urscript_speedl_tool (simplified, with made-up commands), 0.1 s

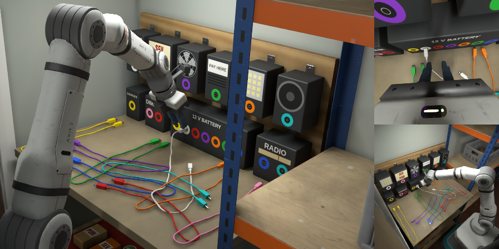R -2 564 1319, 34 88 33, 70 1 -72, 25. Camera 667, 2 40 92, 100 -4 0

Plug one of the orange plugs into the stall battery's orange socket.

speedl(in_tool([0.060, 0.272, 0.046, -0.10, 0.05, 0.10]), a=5)
rq_move(196)
